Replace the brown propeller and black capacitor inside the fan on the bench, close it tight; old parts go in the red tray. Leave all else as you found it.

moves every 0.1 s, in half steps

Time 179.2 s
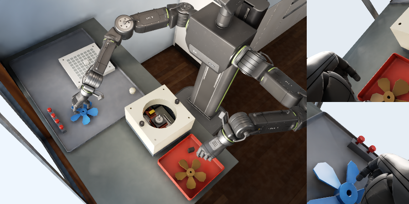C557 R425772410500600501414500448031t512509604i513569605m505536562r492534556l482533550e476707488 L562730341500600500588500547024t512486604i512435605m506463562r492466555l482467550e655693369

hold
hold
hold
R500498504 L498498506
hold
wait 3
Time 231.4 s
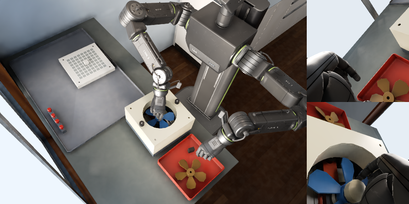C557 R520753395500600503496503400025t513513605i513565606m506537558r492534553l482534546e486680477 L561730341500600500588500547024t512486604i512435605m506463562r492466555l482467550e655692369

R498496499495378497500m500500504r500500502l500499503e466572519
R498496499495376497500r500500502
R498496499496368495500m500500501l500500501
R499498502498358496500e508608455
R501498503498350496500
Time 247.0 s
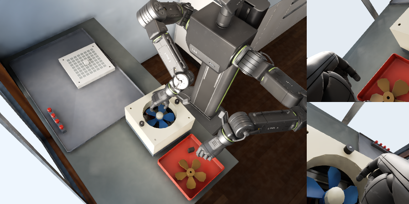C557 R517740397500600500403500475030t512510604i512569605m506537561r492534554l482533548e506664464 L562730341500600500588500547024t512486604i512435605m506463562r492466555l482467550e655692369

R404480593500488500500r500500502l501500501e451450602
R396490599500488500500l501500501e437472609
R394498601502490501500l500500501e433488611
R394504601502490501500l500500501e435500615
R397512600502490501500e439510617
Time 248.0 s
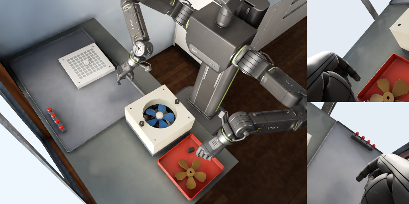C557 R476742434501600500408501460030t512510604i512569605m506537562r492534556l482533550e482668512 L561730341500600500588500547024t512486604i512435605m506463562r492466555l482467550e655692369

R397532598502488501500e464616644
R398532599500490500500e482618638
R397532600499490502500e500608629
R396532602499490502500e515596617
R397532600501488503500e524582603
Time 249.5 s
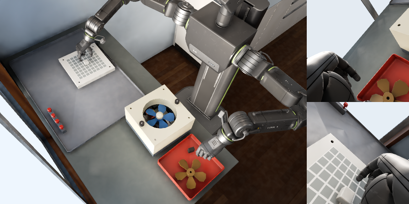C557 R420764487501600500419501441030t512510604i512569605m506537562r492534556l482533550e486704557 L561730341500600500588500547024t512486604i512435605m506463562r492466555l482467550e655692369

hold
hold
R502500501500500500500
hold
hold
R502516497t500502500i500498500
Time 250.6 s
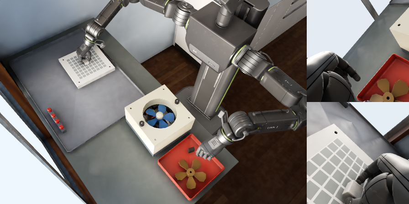C557 R419771487500600501419501441011t512522605i513556606m506537562r492534556l482533550e484705555 L561730341500600500588500547024t512486604i512435605m506463562r492466555l482467550e655692369

Rt500500499i500496499
Rt501504498i501492497m500500499r500500498l500500499
Rt501507497i502489496m500500497l501500498
Rr500500497
Rt501511498m500500497l501501498
Ri501491498m500500497r500500498l501500498
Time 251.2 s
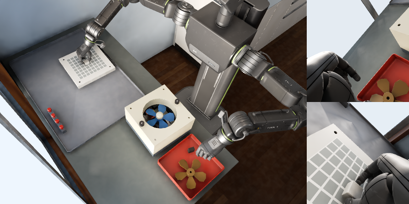C557 R419771487500600501419501441011t513522604i513554605m506537559r492534553l483533547e484705555 L561730341500600500588500547024t512486604i512435605m506463562r492466555l482467550e655692369

Rr500500498l500500498
R503492499t501510498m500500497r500500498l500500498
R504468498
R511440490m500500498r500500498l500501498
R537420469m500500498r500500498
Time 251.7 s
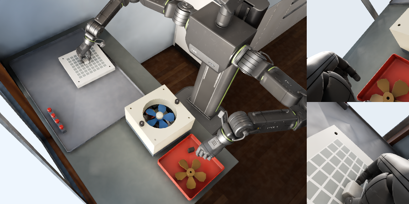C557 R419768487500600501419501441010t513522604i513554605m506537555r492534550l482533545e485704556 L561730341500600500588500547024t512486604i512435605m506463562r492466555l482467550e655692369

R565416444
R589420422
R599426409m500501499r500501499l500501499e490476482
R604432405e481470466
R607434405e478462460
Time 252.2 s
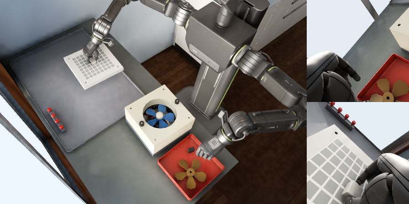C557 R434753472500600500419500441011t513522604i513554606m506538553r492535548l482535543e484701555 L561730341500600500588500547024t512486604i512435605m506463562r492466555l482467550e655692369

R608434406
R608434406t500509498r500501499
R607434405
R607436405
R607438405e477440407
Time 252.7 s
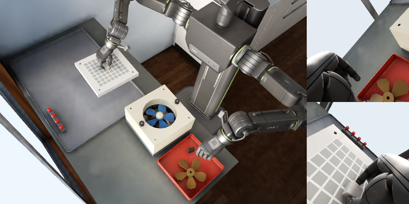C557 R455740453500600501419500441011t512522604i513554605m506538553r492535547l482535543e479693543 L561730341500600500588500547024t512486604i512435605m506463562r492466555l482467550e655693369

R611444402e483426397
R612452401e494414384
R614464400e506406376
R614478400e522404367
R615488398e533410360
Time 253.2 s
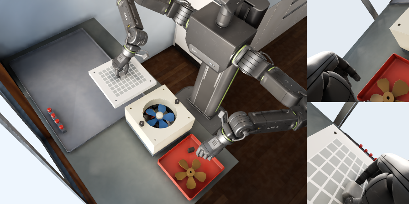C557 R477731433500600501419500441011t512522604i513554605m506538553r492536547l482535543e478676520 L561730341500600500588500547024t512486604i512435605m506463562r492466555l482467550e655692369

R615496398e540426357
R615500398e555432355
R615500398e563448358
R615500398e570462362
R615500398e584466366
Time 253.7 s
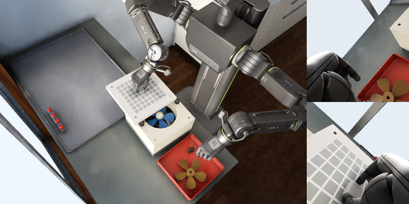C557 R500731412500600501419501441011t512522604i513554605m506538553r492536547l482535543e488663492 L561730341500600500588500547024t512486604i512435605m506463562r492466555l482467550e655693369

R613502402e587476373
R601502413e579488392
R584500428e564502412
R555500455e540506445
R529498478
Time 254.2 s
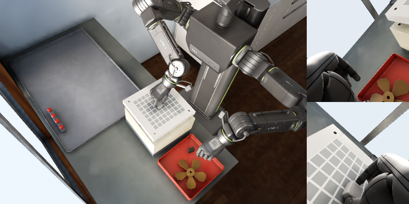C557 R519732395500600501419501441011t512522604i513554605m506538553r492536547l482535543e503660471 L562730341500600500588500547024t512486604i512435605m506463562r492466555l482467550e655692369

hold
hold
hold
hold
hold
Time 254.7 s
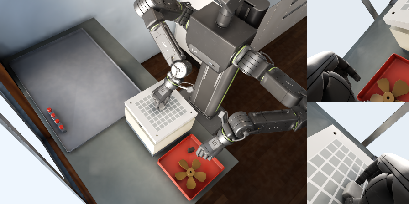C557 R520732394500600501419501441011t512522604i513554605m506538553r492536547l482535543e504660470 L561730341500600500588500547024t512486604i512435605m506463562r492466555l482467550e655692369

hold
R498498503
hold
hold
R499498502
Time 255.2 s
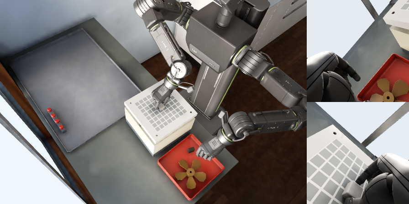C557 R520732394500600501419501441011t512522604i513554605m506538553r492536547l482535543e504660470 L561730341500600500588500547024t512486604i512435605m506463562r492466555l482467550e655692369

hold
hold
hold
R500506504498502499500
R498512506497502498500
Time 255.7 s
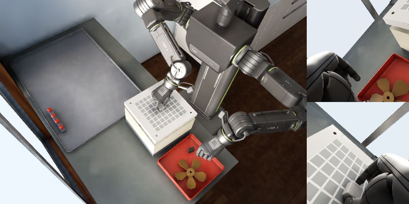C557 R519732394501600500419501441011t512522604i513554605m506538553r492536547l482535543e503661470 L562730341500600500588500547024t512486604i512435605m506463562r492466555l482467550e655692369

R498518506
R498518503
R501518503
R501518503
R501518503
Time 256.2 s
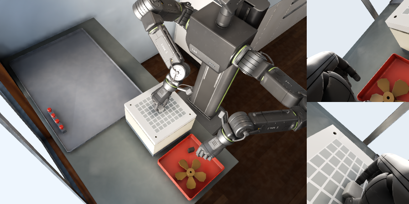C557 R519736394501600499419501441011t512522604i513554605m506538553r492536547l482535543e503662469 L562730341500600500588500547024t512486604i512435605m506463562r492466555l482467550e655692369

R501516503
hold
R500504504
hold
R500500504
hold
Rt502510497r499501499
Rt501505499i501495499
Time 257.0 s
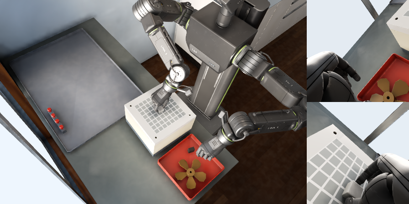C557 R519738394501600499419501441012t513522604i513555606m506538553r491536547l482535543e502663469 L562730341500600500588500547024t512486604i512435605m506463562r492466555l482467550e655692369

Rt500499500i500499500r500499500
R501498503i500501500r501499500
Rt500498500i500502500
R501494503t500498500i500502500
R501488503t500497500i500503500
R501478503t500493500i500508500m500499503r500499503l500499503
R501468503t500495500m500500505
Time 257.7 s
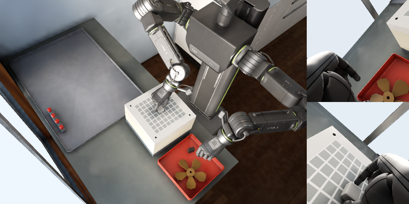C557 R519736394501600499419501441021t512516604i513562606m506537555r492534549l482534544e502663469 L561730341500600500588500547024t512486604i512435605m506463562r492466555l482467550e655692369

R492464512m500500505r499499506l500499505
R478466526500498500500m499500505l500500503e486482536
R456472553500494500500m499499504l500500502e470480561
R436478578500490500500m500499503r500500502l500500501
R420482598500488500500m500500502r500500502l500500501
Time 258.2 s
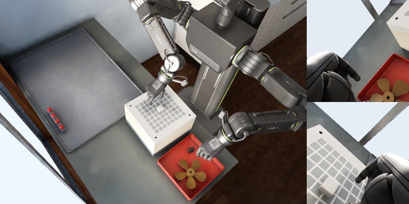C557 R514731400501600499420500439024t512514604i513565606m505536561r491534554l482534548e498659478 L562730341500600500588500547024t512486604i512435605m506463562r492466555l482467550e655693369

R411486609500486500500
R409488612500486500500e440508637
R409488612502486501500l501500501e448514643
R409488612502486501500e458524647
R409488612502486501500e465536651
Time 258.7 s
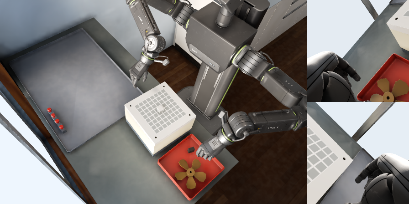C557 R494728423501600499427500431024t512514604i513565606m505537562r491534555l482534550e486661506 L562730341500600500588500547024t512486604i512435605m506463562r492466555l482467550e655692369

R409488612502486501500l500499501e466560652
R409488612502488501500e472578651
R409490612502488501500e484586647
R409490612502488501500e497594638
R409490612502486501500e508600629
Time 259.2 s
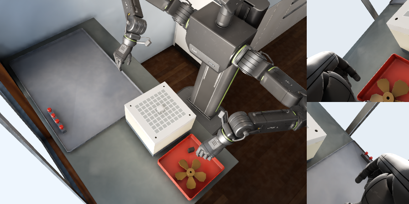C557 R476726445501600499434500425024t512514604i513565606m505537562r491534555l482533550e482675536 L561730341500600500588500547024t512486604i512435605m506463562r492466555l482467550e655692369

R409488612502486501500
R407488611502486501500
R409488612502486501500
R410488611502486501500
R410488611502486501500
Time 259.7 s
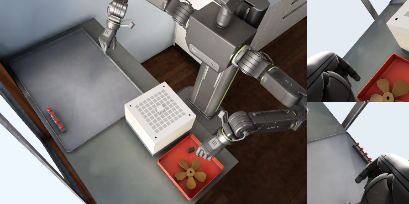C557 R458724467501600500442500419024t512514604i513565606m505537562r491534555l482533550e487694557 L561730341500600500588500547024t512486604i512435605m506463562r492466555l482467550e655693369

R415488602502488501500
R426490588502490501500
R448492566502492501500
R471496538
hold
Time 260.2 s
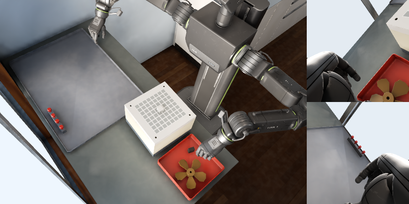C557 R446722482500600500447500415024t512514604i513565606m505537562r491534555l482533550e491702564 L561730341500600500588500547024t512486604i512435605m506463562r492466555l482467550e655692369

R497498505
hold
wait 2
B499497506
B497493516
B494487529
